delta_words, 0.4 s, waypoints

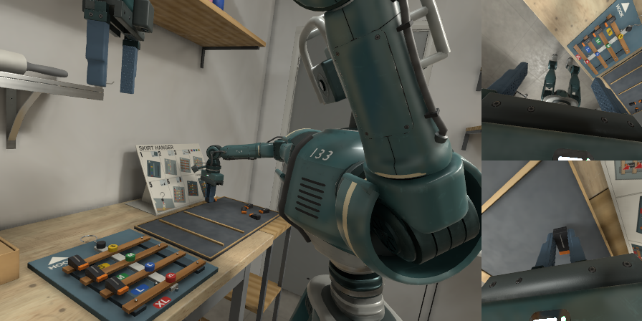R -94 363 1195, -1 100 -1, -66 0 75, 21. L -188 -30 415, 0 100 0, -9 0 100, 110. Base. Camera 425, 2 15 99, 99 -13 0

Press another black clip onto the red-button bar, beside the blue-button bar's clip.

R left 11 up 38 near 95 cw 11 close 9 L right 0
